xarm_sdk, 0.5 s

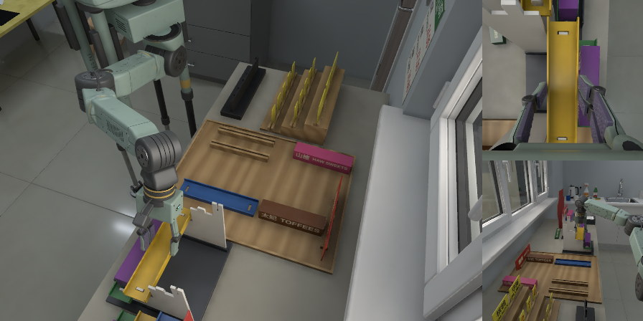R 767 -410 151, 15 -28 -95, -89 -45 -1, 53. Base. Camera 1171 -540 897, -47 44 -76, 69 73 0
arm.set_servo_cartesian([767.4, -410.1, 151.2, -179.6, -18.6, -63.1])
arm.set_gripper_position(377)
base.move(0.0, 0.0, 0.0)

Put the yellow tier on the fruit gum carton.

arm.set_servo_cartesian([767.1, -408.7, 141.2, -179.6, -18.6, -63.0])
arm.set_gripper_position(336)
base.move(0.0, -0.2, 0.0)
